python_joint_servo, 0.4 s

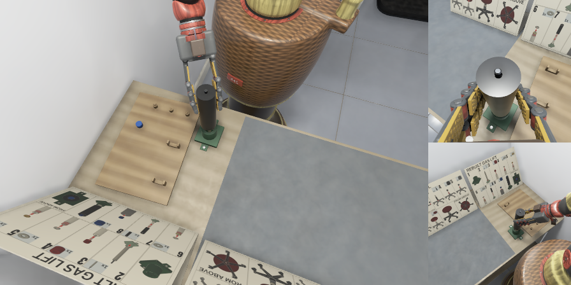R joints 30 -29 80 112 82 43 -155, 375 20 187, 45 52 -73, 76 -65 0, 49. Torso joints 287. Camera 653 258 752, -32 -25 -92, -59 81 -1
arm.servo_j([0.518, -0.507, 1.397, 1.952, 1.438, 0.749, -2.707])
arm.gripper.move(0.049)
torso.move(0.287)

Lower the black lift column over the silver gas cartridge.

arm.servo_j([0.515, -0.503, 1.410, 1.942, 1.446, 0.745, -2.713])
arm.gripper.move(0.063)
